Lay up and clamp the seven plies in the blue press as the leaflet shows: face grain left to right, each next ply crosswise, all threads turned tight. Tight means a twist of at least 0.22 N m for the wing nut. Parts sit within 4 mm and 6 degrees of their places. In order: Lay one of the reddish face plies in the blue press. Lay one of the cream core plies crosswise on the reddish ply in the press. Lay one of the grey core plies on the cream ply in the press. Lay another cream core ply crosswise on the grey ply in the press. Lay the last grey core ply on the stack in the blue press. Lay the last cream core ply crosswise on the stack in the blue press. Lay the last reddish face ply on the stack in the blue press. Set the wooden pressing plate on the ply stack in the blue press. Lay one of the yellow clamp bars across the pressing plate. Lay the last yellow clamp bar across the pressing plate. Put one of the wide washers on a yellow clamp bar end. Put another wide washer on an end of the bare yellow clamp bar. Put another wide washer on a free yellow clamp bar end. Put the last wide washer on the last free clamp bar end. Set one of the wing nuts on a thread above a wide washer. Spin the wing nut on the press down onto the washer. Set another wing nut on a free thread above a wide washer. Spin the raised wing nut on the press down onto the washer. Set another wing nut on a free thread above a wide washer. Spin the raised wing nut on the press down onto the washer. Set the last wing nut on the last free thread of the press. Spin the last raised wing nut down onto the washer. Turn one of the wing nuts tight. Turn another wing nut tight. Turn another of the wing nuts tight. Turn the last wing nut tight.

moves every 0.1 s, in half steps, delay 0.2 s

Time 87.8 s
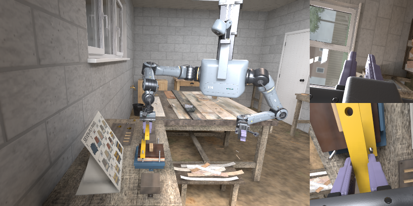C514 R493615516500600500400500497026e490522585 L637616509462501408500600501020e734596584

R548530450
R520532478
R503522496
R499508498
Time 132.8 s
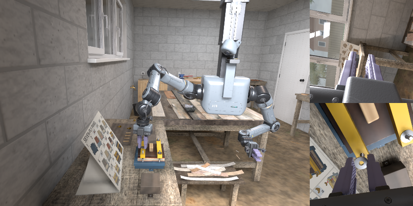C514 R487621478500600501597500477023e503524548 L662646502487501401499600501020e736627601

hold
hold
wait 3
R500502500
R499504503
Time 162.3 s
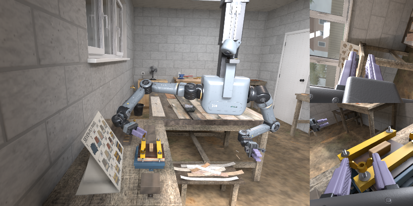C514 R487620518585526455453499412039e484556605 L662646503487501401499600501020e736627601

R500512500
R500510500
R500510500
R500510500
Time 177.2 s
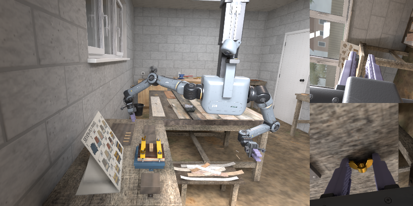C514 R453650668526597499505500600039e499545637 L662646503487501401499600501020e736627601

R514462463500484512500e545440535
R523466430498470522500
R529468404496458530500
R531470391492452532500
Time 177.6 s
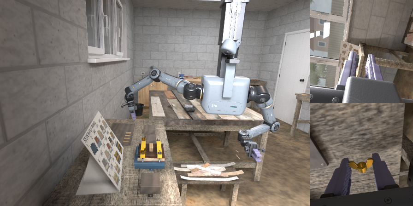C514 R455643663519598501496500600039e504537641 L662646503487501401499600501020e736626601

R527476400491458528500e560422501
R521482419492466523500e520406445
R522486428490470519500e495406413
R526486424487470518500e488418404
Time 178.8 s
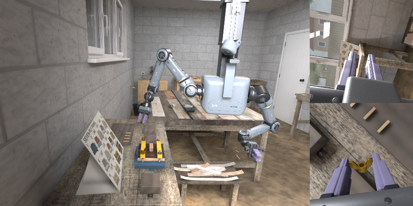C514 R476628593475587458414499551039e517496612 L662646503487501401499600501020e736626601

R553478370462446510500e456536479
R556478370460446506500e464536506
R557480372460444502500
R558480374460444497500
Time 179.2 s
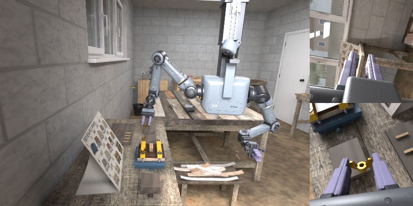C514 R487623564490569428401500513039e508501602 L662646502487501401499600501020e736627601

R559480376462446494500
R558482378463446491500
R554488387465450487500
R548496405472458486500
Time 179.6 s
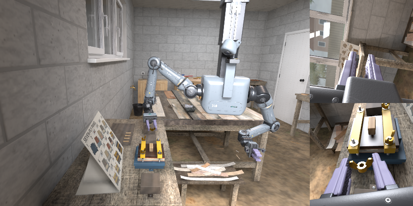C514 R500618536525545414404500472039e500511604 L662646503487501401499600501020e736627601

R529508441482474492500
R511518475491488496500
R503516494
R502508499
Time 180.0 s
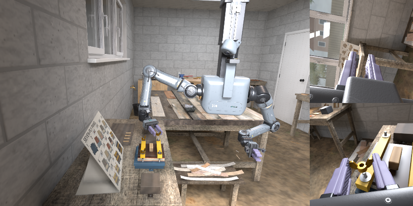C514 R509618519550527418415500448039e490528603 L662646502487501401499600501020e736627601

hold
hold
hold
hold
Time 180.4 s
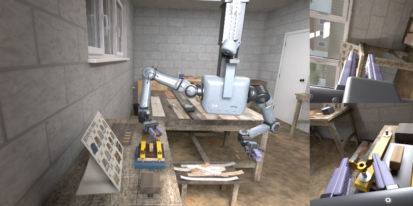C514 R509620519551526418415500447039e489531603 L662646503487501401499600501020e736626601

R500502500
R500504500503500501500
R500506500
R500508500
R500512500
R500512500
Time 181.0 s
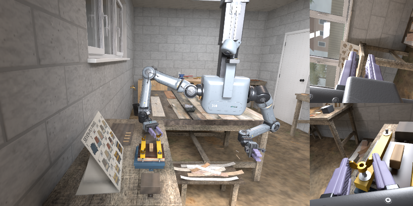C514 R509620519551527418415500447039e489531603 L662646503487501401499600501020e736626601

R500512500
R500510500
R500508500
hold
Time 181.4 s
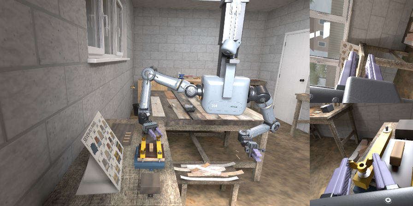C514 R509623519551527418415500447039e488533602 L662646503487501401499600501020e736626601

hold
R500502500500500500513
hold
hold
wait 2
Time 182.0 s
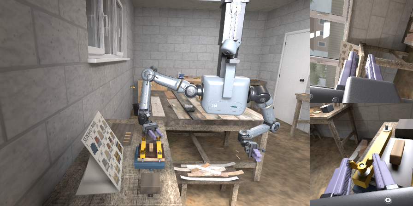C514 R509624519551527418415500447039e487534602 L662646503487501401499600501020e736626601

hold
R500500500507500505500
R499498498538500522500
R497496499566500541500
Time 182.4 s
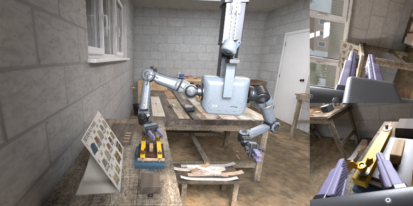C514 R509624519551527418415500447052e487534602 L662646503487501401499600501020e736627601

R497498502584498552500e602328420
R500500504594498558500
R505502504587498554500e607398388
R501502502571500545500e557460425
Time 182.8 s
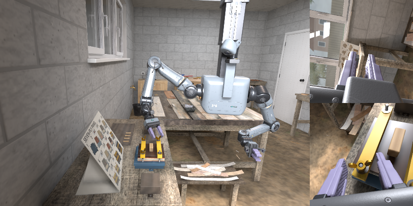C514 R508624519538570439415500447052e501507593 L662646503487501401499600501020e736627601

R497498504564500540500e520496436
R492494514547500531500e498510455
R484494525521502513500e481514504
R489498538e472514541
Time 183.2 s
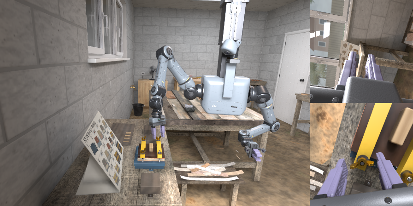C514 R509624520506599491415500447052e516495574 L662646503487501401499600501020e736627601

R507502546e474514551
R531502535500498500500e476516543
R549502518e476518527
R542500506e482516512
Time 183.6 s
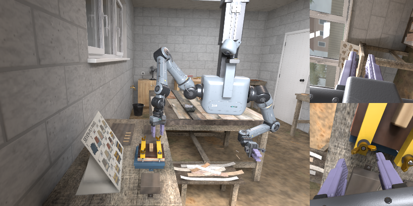C514 R508623527500600500415500447052e511497579 L662646503487501401499600501020e736626601

R520500503e493508504
Re500504500
hold
hold
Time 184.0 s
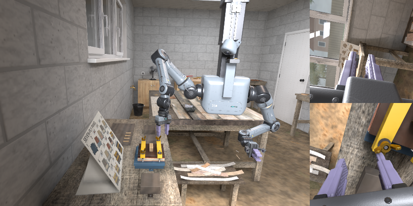C514 R516624530500600500415500447052e507500583 L662646502487501401499600501020e736626601

hold
R522502481e482520485
R539502460e467538470
R532500443500500500500e472540458
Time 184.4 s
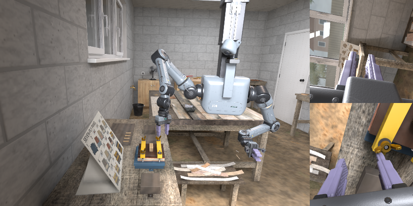C514 R516624529500600500415500447052e507500583 L662646503487501401499600501020e736627601

R509500438
R478500457
R455500484
R445500517
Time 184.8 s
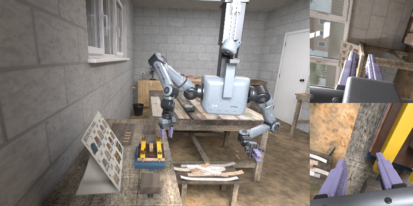C514 R520624518500600500415500447052e503507575 L662646502487501401500600501020e736627601

R448500543
R470500560
R495500565
R524500544
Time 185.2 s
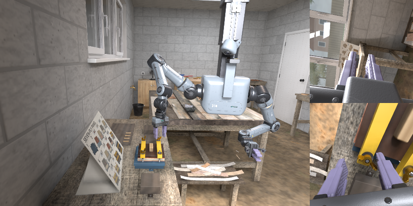C514 R510624523500600500415500447052e501508581 L662646502487501401499600501020e736626601

R546502518
R555502483
R552500457
R530500440
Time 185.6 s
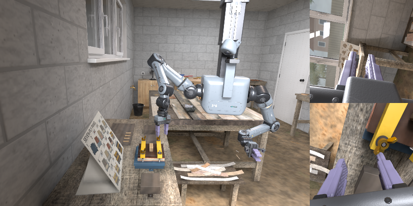C514 R516624530500600500415500447053e501508588 L662646503487501401499600501020e736626601

R505500435
R476500456
R455500481
R448500513e493500529
